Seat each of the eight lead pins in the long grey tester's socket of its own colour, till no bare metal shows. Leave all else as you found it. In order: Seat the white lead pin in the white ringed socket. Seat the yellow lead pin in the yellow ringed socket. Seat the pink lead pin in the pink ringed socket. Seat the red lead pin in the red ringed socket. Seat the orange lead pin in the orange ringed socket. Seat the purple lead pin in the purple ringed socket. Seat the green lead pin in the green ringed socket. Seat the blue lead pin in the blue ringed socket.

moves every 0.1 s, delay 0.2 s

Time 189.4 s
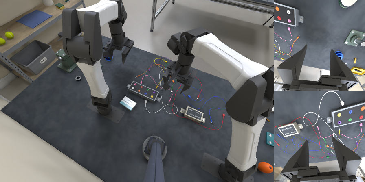C559 R546634333500600498411501545075 L476633378501600499411501546075 E528559

hold
E490498
E464494
E433489
E410485
E407484
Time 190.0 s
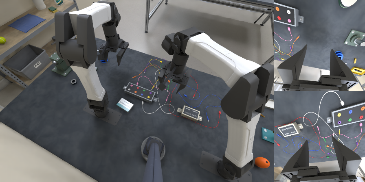C558 R541634335500600498409501541075 L469633376501600499409501542075 E521558

E426488
hold
hold
hold
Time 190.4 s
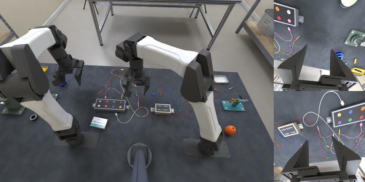C556 R499636338501600499400501505075 L417634351501600500400501507075 E501555

hold
hold
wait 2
R497504503497503502460
R493507507494507504460
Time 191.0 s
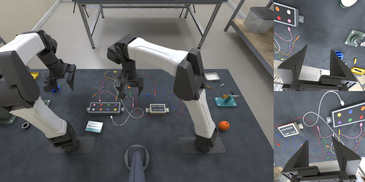C554 R492635340501600499400501498075 L409634347501600500400501500075 E500554

R487510513489512507460
R482512521484517511480
R478514528479522514500
R475515531475525516500
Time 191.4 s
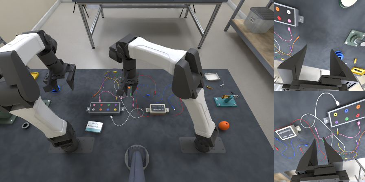C554 R488637343493599488401494509020 L409634347501600500400501500075 E500554

R475516532475524515500
R478517529477522514500
R486522520481517509500
R494525510485512505500
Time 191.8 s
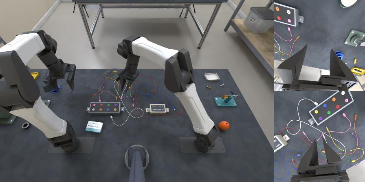C554 R480642352470590467409483538020 L409634347501600500400501500075 E500554

R498522505491507502500
R500518501494504501500
R501513500
hold
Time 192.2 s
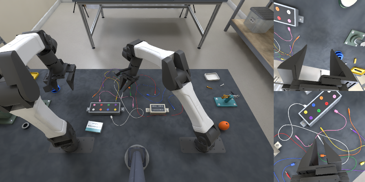C554 R478647355462584461414484549020 L409634347501600500400501500075 E500554

hold
hold
R498512497496501498496
R496516494495500497500
R495522493493500496500
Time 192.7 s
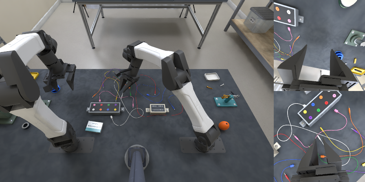C554 R478648355462583460414484549018 L409634347501600500400501500075 E500554

R495523493493500496500
R494520492494499497500
R495517493496499497500
R497518495497499496500
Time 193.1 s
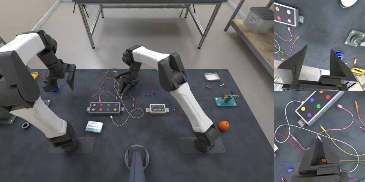C554 R478655353466582454414492550016 L409634347501600500400501500075 E500554

R501520498498499495483
R503521498499499495500
R503522498499499495500
R505523497499499494500
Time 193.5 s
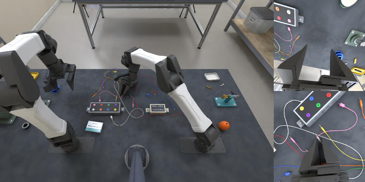C554 R477657353467582453413493549004 L409634347501600500400501500075 E500554

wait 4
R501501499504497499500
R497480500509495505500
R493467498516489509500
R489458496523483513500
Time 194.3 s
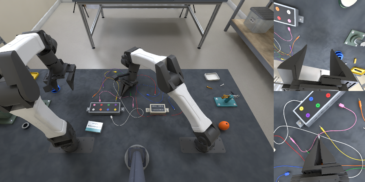C554 R476656353467582454413491548003 L409634347501600500400501500075 E500554

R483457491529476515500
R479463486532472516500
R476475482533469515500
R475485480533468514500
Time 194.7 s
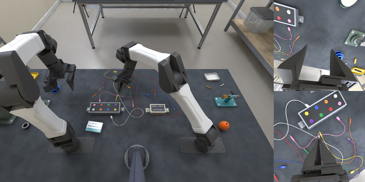C554 R472645350463588470408468520004 L409634347501600500400501500075 E500554

R475491480533469514500
R476491480534470515500
R476489481534471516500
R475487481535471516500
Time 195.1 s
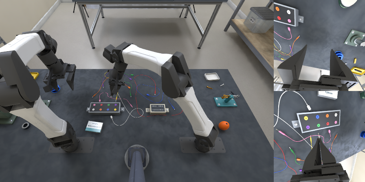C554 R463642343456589488416454472003 L409634347501600500400501500075 E500554

R474486481536472517500
R473486480537473517500
R472486479537475517500
R471486479537477517500
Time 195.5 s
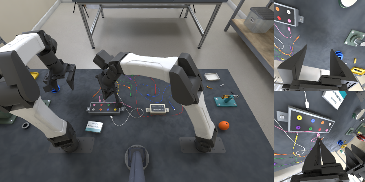C554 R454640337440580506440461430003 L409634347501600500400501500075 E500554

R473488479535480516500
R477492480532483515500
R484498484525487513500
R491504489519490510500
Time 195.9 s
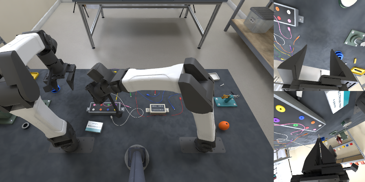C554 R445638331424562519466486407003 L409634347501600500400501500075 E500554

R496512493512493505500
R499517496507496501500
R500513498
R499510498502499500500
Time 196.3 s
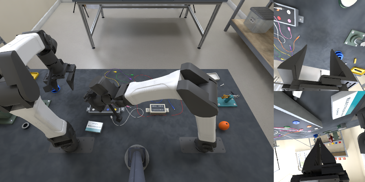C554 R443642328418554521475500403003 L409634347501600500400501500075 E500554

hold
hold
R502514499501499497500
R502517500502498497500
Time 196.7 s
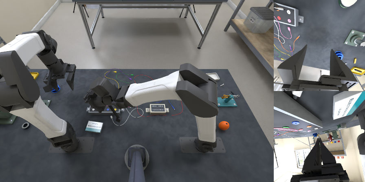C554 R442641328417552521475501403003 L409634347501600500400501500075 E500554

R502518501502498497500
R502517500502498497500
R503517499501498497500
R504518500501499496500
